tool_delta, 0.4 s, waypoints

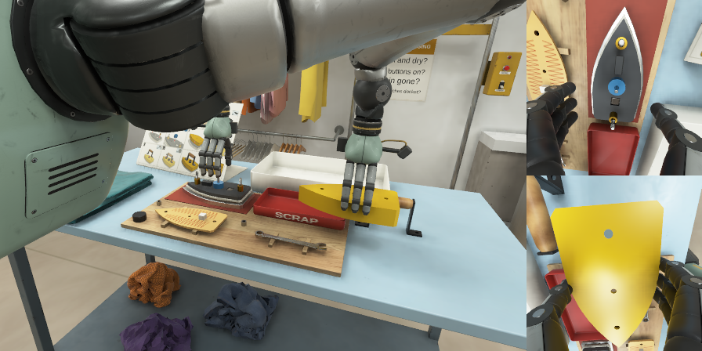R 227 289 657, -1 100 -1, -32 -1 -95, 107, tips 0 -64 145, 23 61 147, 0 60 147, -23 57 147. L -121 297 866, 0 100 -6, 31 5 95, 102, tips 0 61 145, 23 -59 146, 0 -59 146, -23 -60 147. Base. Camera 417, 1 35 94, 100 -3 0

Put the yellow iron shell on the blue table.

R637530516500501500485t500537500i500480502m500478501r500478500 L501501500499500500501t500501500i500500500m500500500r500500499 B500500500
